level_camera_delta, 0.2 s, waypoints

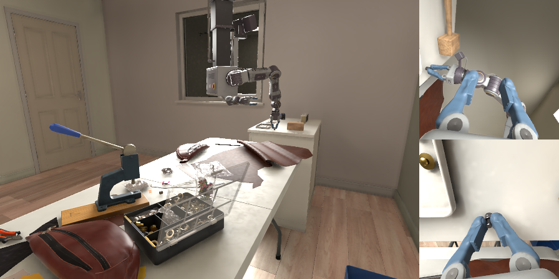R 510 338 1828, 0 100 0, 97 0 -24, 6. L 397 150 2057, 88 0 -48, 0 -100 0, 30. Base. Camera 363, 0 23 97, 100 1 0

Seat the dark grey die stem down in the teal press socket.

R500486502501500500494 L500500500 B500500500
